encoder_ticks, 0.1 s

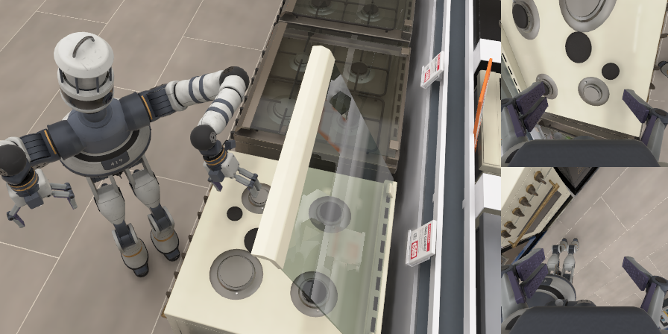R joints 170 38 65 85 -45 -111 45, 345 -220 272, 0 0 -100, 0 -100 0, 120. L joints 150 44 70 99 -83 -97 -2, 460 274 154, 29 27 -92, -72 -58 -40, 120. Torso joints 403. Camera 1131 -53 1303, -51 28 -81, 49 87 -1
3977,2482,2793,3020,1541,790,2562,120,3749,2554,2848,3178,1099,944,2022,120,403

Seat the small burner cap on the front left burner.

3979,2481,2794,3018,1541,788,2562,120,3684,2581,2851,3159,1157,974,1993,120,402
